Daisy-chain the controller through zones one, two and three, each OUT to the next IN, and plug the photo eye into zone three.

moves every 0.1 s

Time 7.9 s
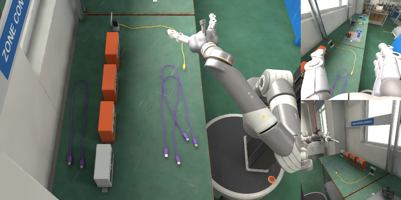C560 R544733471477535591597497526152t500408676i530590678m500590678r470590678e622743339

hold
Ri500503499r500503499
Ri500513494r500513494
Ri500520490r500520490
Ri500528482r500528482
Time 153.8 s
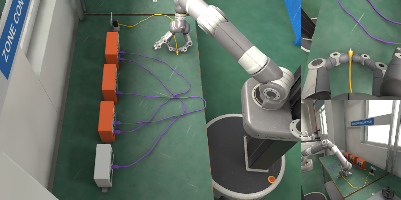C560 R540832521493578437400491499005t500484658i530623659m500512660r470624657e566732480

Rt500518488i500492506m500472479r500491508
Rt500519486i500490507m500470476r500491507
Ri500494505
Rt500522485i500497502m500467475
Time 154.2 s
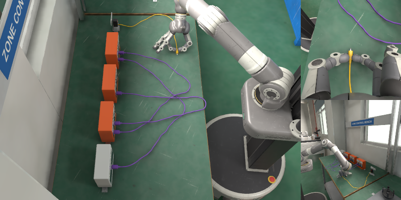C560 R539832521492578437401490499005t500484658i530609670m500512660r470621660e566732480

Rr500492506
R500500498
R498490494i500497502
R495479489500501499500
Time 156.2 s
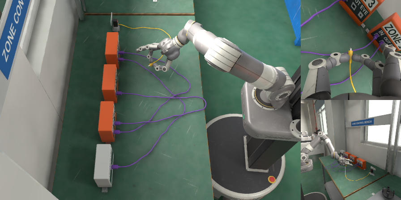C560 R503817488432572489446461574005t500484658i530594676m500512661r470595676e565710419

R480499481505517504500e505510443
R479500482506517503500e507515441
R479500481506518502500
R479500481506518502500
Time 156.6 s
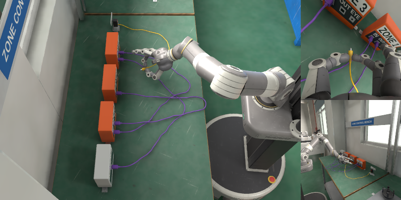C560 R495816480429569513469453583005t500484658i530594676m500512661r470595676e568716394

R479500482507517502500
R478500481507517501500
R477501481506517501500
R475501482506516501500
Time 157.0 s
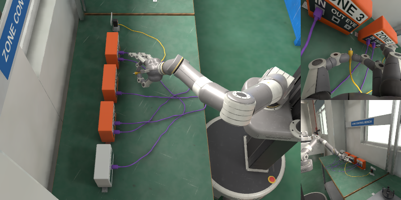C560 R485816473434566537492445583005t500484658i530594676m500512661r470595676e575726373

R469505486506513500500
R464508490504509500500e493500507
R466508495502505500500e488497515
R473506499e487500515
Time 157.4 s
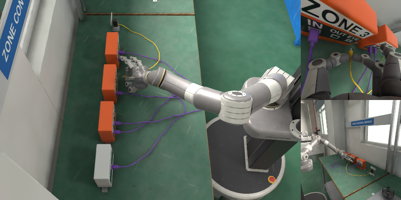C560 R471819470440564548502441581005t500484658i530594676m500512661r470595676e574726374

R485504499e492502508
R495501500t500520486m500469476r500499500e497502502
Rt500518488i500499501m500471479e500502499
Rt500516490i500496502m500475483r500495502e500501499
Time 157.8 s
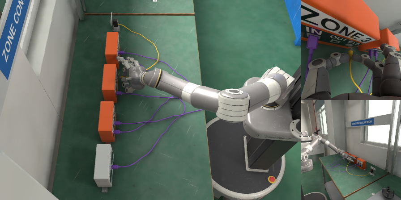C560 R469820470440564548502441581005t500484658i530594676m500512661r470594677e572727376

Rt500513492i500494503m500480487r500495502e500501499
Rt500512493i500497501m500482489r500498501e500501499
R499500500i500501500r500501499
R496501499500499500500
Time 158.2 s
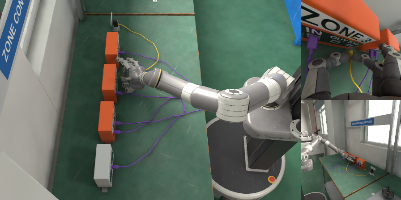C560 R468820470439564548502441581005t500484659i530591678m500512661r470591678e571727376

R492503497500498500500i500504499r500503499
R492503498
R493501499i500502499m500480488r500502499
Rt500515491m500477485
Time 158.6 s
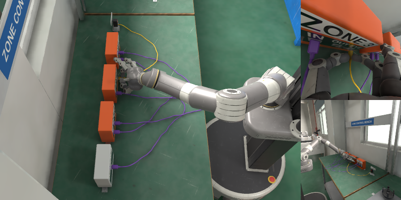C560 R466821469439564547500441581005t500484659i530594677m500512661r470593677e570728377

Rt500517489m500474482r500501500
Rt500519488m500471480r500501500
Rt500521486m500469477
Rt500522484m500466473
R496500499
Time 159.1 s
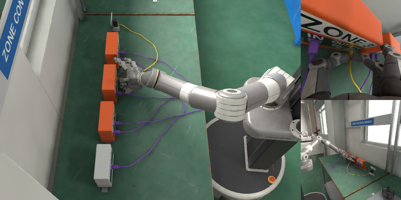C560 R466821469439564547500441581005t500484659i530594677m500512661r470595676e570728377

R494501499t500522484
R492501498
R491501498
R491502498
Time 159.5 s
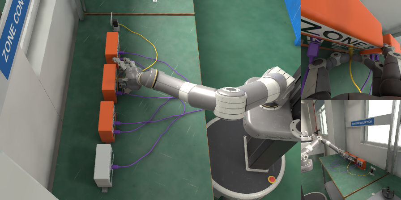C560 R464821469439564547500441581005t500485659i530594677m500512661r470595676e569727379

R492502497
hold
hold
R495502498
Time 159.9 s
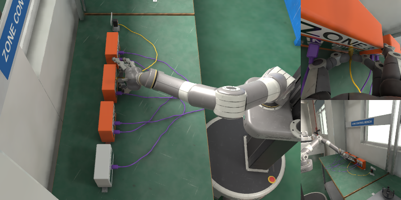C560 R464821469439564547500441581005t500485659i530594677m500512661r470595676e569727379

R498501499
R500501499500500500500
R502501500
R502500500
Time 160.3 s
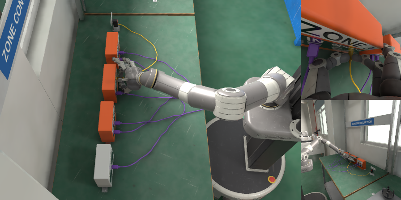C560 R464821469438564546500441581005t500485659i530594677m500512661r470595676e569728378

hold
hold
R502501499t500521485i500503498m500468476r500503499
Rt500511492i500515492m500481487r500514492
Rt500500498i500522487m500498497r500521488
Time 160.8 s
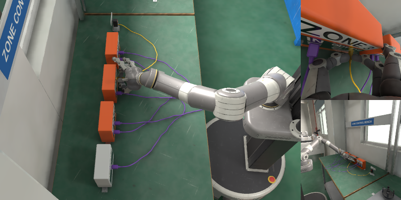C560 R464821469438564546500441581004t500485659i530598674m500512661r470598675e569728378

Rt500496499i500525483m500505499r500521487
Rt500495499i500517487m500506499r500518487
R502500500i500511491m500507500r500511491
Rt500496500i500505496m500503500
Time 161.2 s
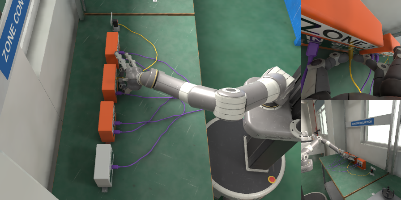C560 R465821469439564547500441581013t500481658i530623658m500517660r470622659e570727378

Rt500497500
Rt500497500m500499500
hold
hold
R511496498t500494500m500504500
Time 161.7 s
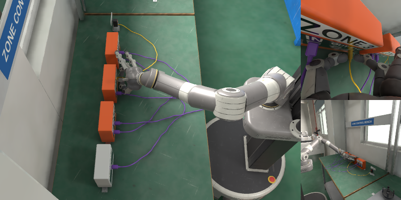C560 R465821469439564547500441581016t500479657i530625657m500518660r470624657e570727378

R521491496t500493500m500504500
R526480492
R526470491498499500500
R527466495493500499500t500500501e532448519
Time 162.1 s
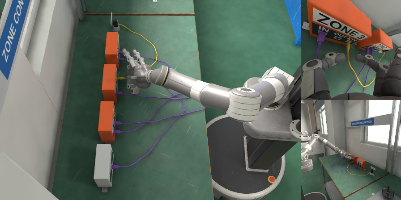C560 R477811466438565545499443582025t500473657i530625657m500521660r470624657e579720374

R528466500488501499500t500503500e532447529
R526468503484501498500e530451535
R525471505482501498500t500503500e528455540
R525471508481501498500e526463538
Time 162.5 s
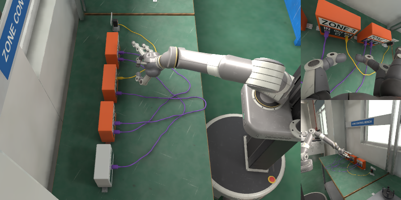C560 R488797466440575528500464593023t500476658i530625657m500522660r470624657e593698388

R524472508481501498500
R520476506484500497500
R516482505488500498500
R509490504493501499500
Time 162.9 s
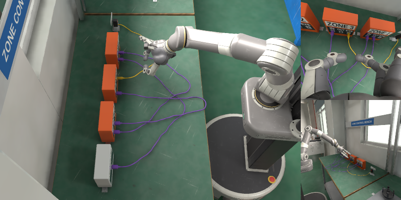C560 R496788468442580512500485599022t500476658i530625657m500522660r470624657e601689399

R503496502
hold
hold
hold
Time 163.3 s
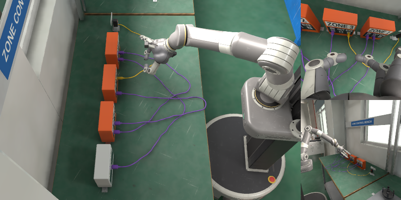C560 R496788468442581512500486599022t500476658i530625657m500522660r470624657e602689400

hold
hold
hold
hold
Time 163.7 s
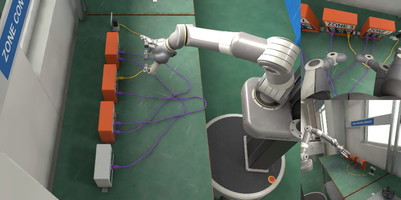C560 R496788468442581512500486599022t500476658i530625657m500522660r470624657e602689400

hold
hold
hold
hold
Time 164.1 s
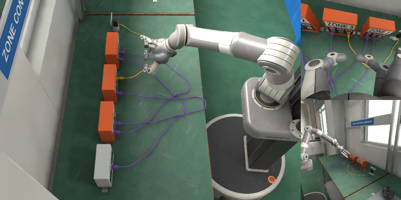C560 R496788468442581512500486599022t500476658i530625657m500522660r470624657e602689400

done
